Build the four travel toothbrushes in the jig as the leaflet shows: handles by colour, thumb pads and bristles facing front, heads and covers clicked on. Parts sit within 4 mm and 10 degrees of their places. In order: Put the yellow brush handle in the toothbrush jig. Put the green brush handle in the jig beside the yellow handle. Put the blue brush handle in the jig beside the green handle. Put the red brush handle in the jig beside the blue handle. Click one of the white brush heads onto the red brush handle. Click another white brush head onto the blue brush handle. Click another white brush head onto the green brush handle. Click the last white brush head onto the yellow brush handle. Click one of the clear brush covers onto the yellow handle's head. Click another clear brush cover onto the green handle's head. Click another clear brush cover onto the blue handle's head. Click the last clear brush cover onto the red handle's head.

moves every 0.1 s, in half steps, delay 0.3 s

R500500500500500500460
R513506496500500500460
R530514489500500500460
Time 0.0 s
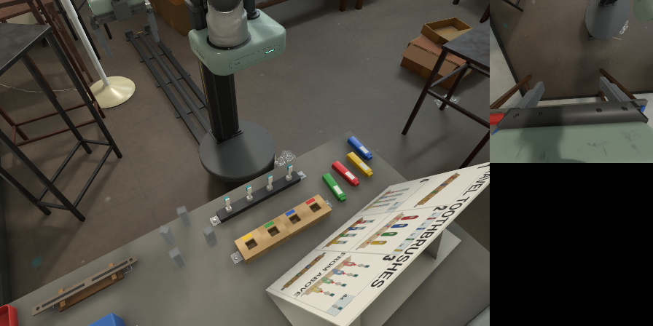C552 R428601423500600500587500549110e474516497

R554522480502500500470
R575532474504500503500
R588538468
R593538466502500500500
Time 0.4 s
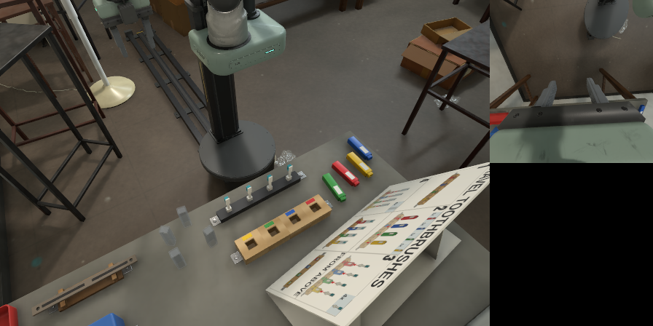C552 R434604421500600501587500549040e475516496

R592540468502500500500
R590540468504500501500
R590538468
R590538468502500502500
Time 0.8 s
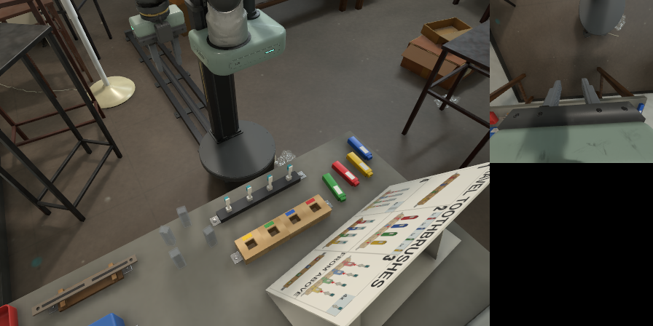C552 R454613414498600503587500549040e479517492

R590538468502502502500
R591538466502500500500
R590540468502500500500
R590538468502500500500
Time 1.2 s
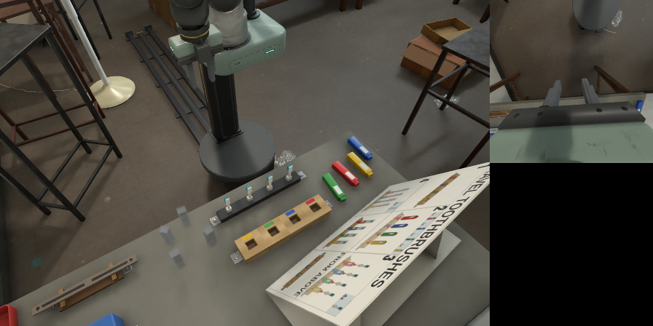C552 R475621407497600505587500549040e484520484

R590538468502500500500
R590538468502500500500
R592540468502500502500
R593540466502500502500
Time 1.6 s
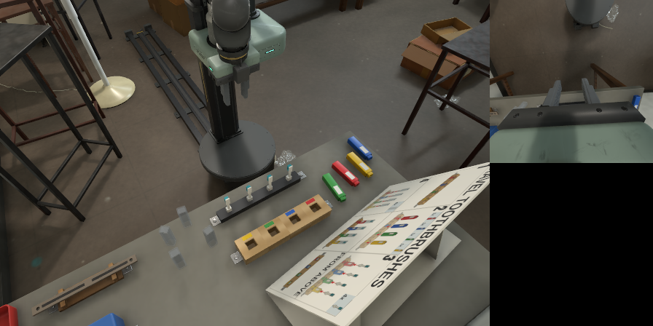C552 R495630400496600507587500549040e492525473

R591538466502500500500
R588538468502500500500
R590540468502500500500
R590540468502500500500
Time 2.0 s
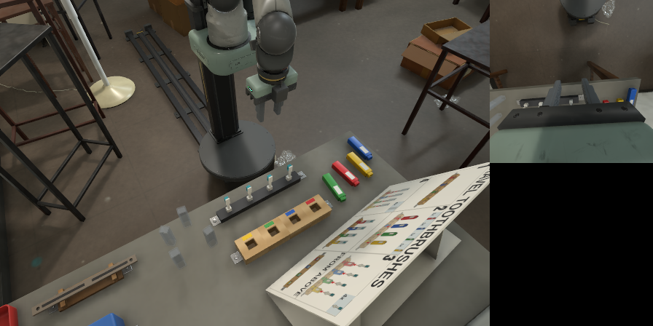C552 R515639393495599509587500549040e502533463

R590540468502502500500
R590538468502502500500
R590538468502500500500
R590540468502500502500
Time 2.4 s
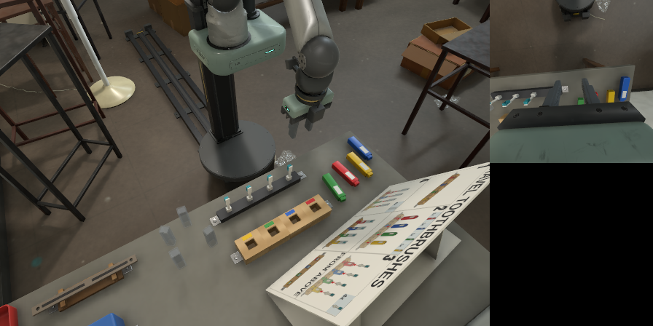C552 R535647386494599511588500548040e513545454

R591540466502500502500
R591540466502500500500
R584536471502500500500
R573532473502500500500
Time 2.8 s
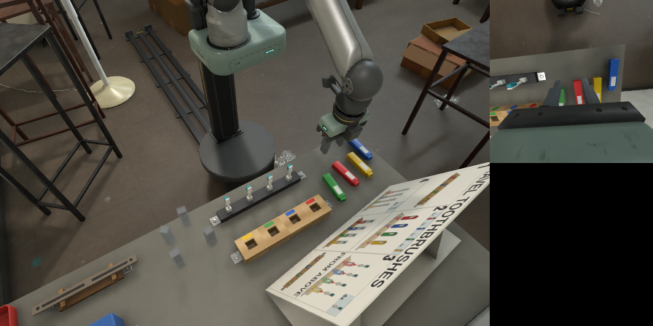C552 R556656379492599513588501548040e524563446

R556524479
R535516485
R519508495
hold
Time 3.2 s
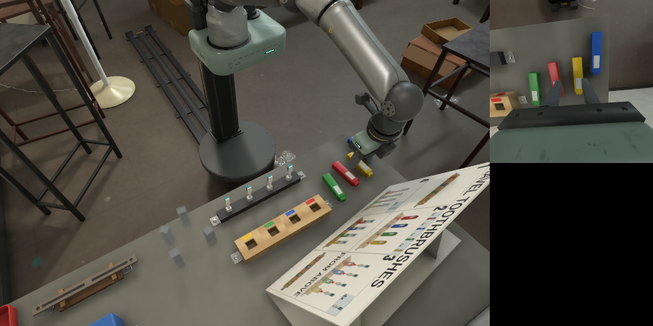C552 R571663373491598515588500548040e531585440

hold
R500498498500500500500
hold
R500504500
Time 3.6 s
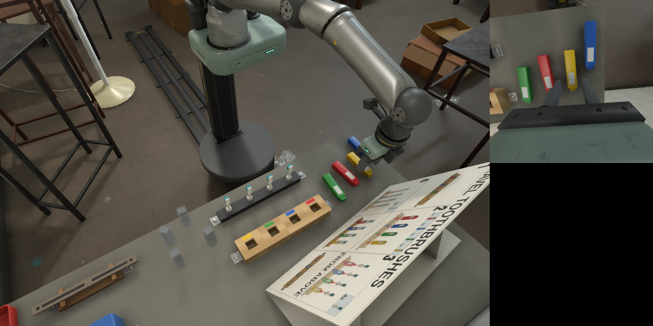C552 R574664372492599515588500548040e532589439

R500516500
R502526498
R504530499
R502526498
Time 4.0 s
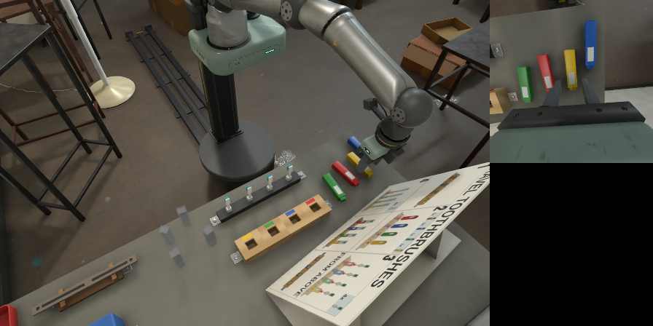C552 R574665372492599515588500548040e532590439

R502514498
hold
hold
R500500500500500500460
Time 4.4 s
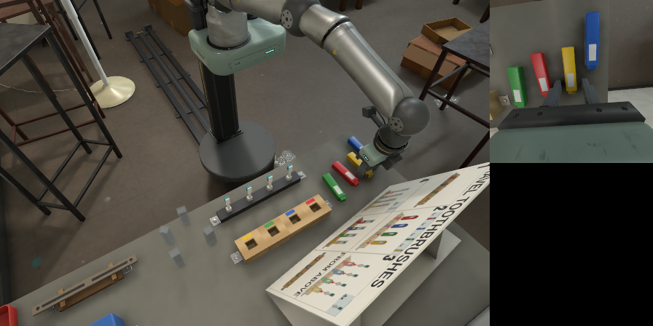C552 R575671372492598515588500548040e533595438

hold
hold
hold
R500494500
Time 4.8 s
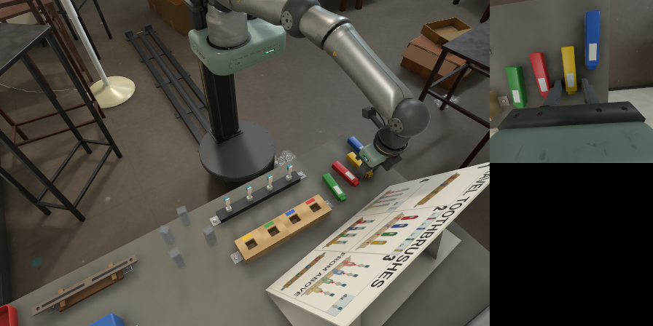C552 R575671372492598515588500548020e533595438

R500478500494500497500
R500460498487500494500
R500434498482500489500
R498420498476500486500
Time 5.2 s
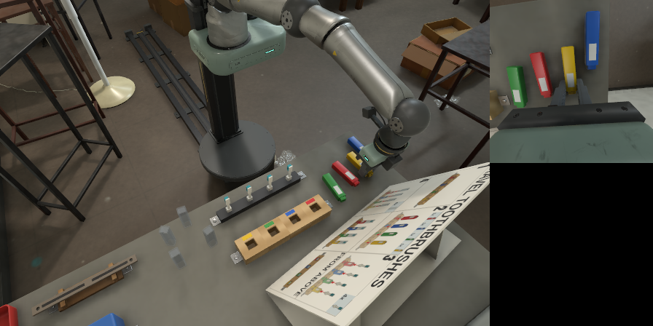C552 R575669372493599514588500548021e533591439

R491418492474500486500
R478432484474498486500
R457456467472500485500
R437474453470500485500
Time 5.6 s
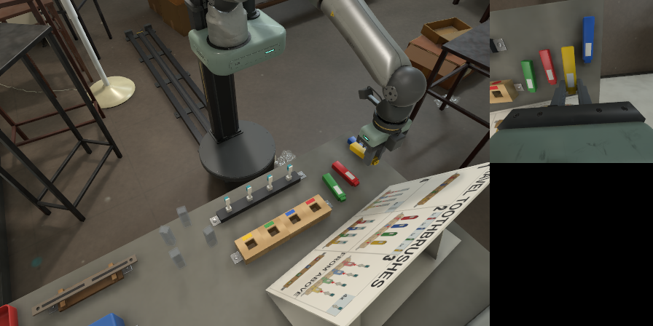C552 R574653371502600496588500548021e529566447

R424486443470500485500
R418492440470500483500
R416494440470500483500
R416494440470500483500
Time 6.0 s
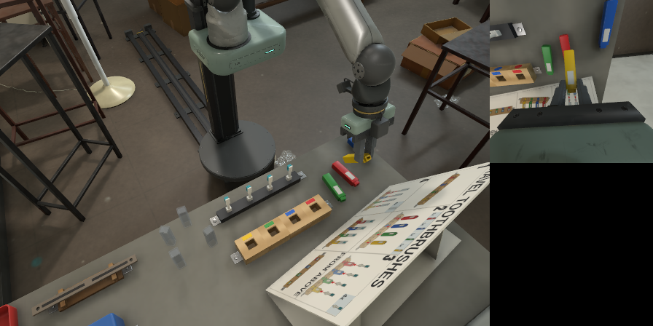C552 R564646363512597477588500548021e522554451

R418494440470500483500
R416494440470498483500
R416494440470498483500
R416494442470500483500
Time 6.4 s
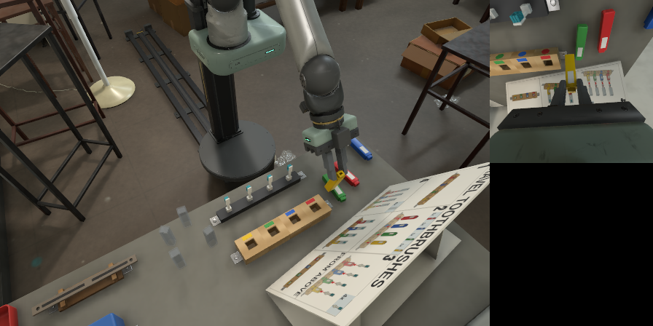C552 R543645348526585454588500548021e502547447

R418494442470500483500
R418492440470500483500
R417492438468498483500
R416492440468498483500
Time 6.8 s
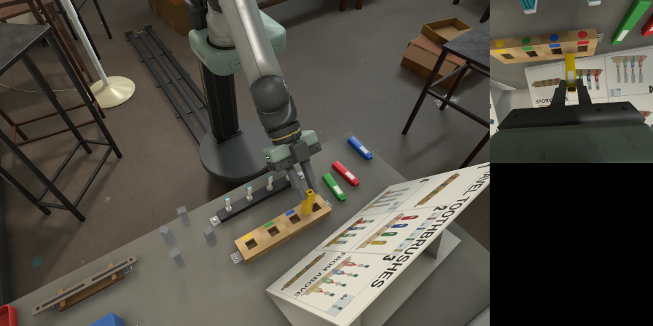C552 R525643335535569437587500549020e475552440

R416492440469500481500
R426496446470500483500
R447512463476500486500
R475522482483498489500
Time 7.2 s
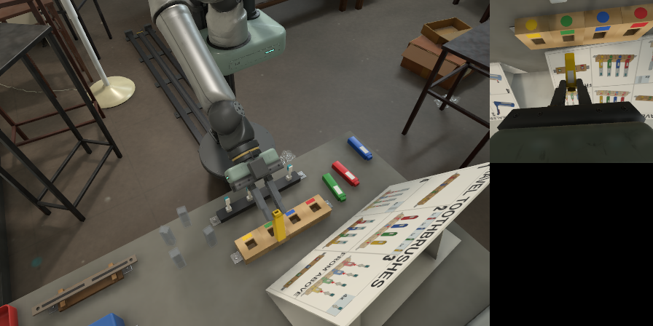C552 R507642321543548423587500549020e443571437

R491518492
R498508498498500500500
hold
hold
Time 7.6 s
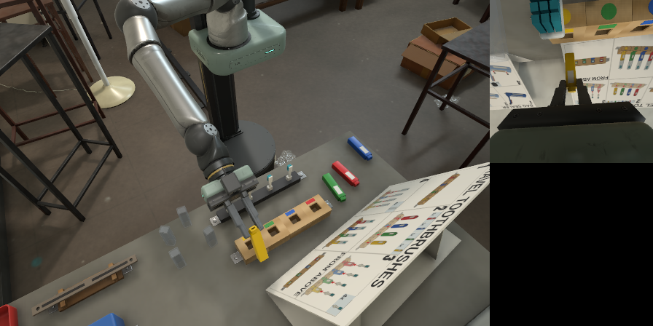C552 R498644316547534418587500549020e430591437

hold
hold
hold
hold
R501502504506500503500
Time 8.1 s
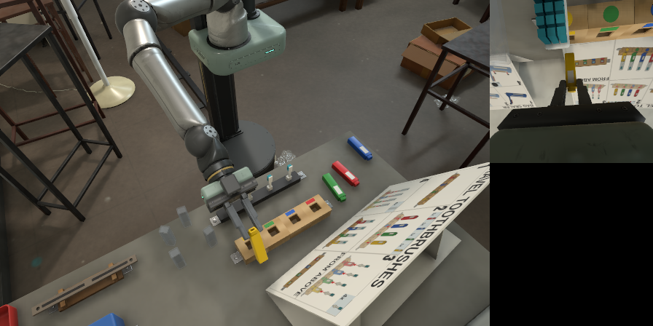C552 R499644316546534418587500549020e430591437

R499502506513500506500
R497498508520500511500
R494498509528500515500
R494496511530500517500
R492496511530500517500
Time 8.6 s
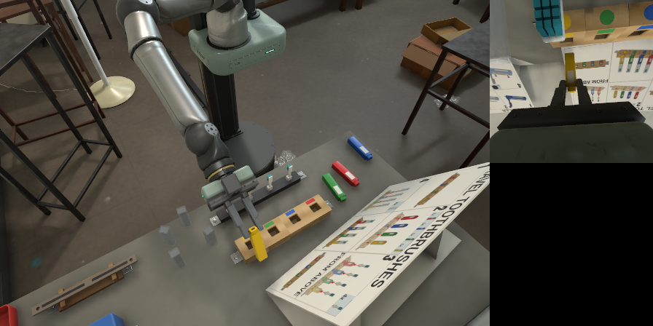C552 R499645317545544422587500550020e435582436

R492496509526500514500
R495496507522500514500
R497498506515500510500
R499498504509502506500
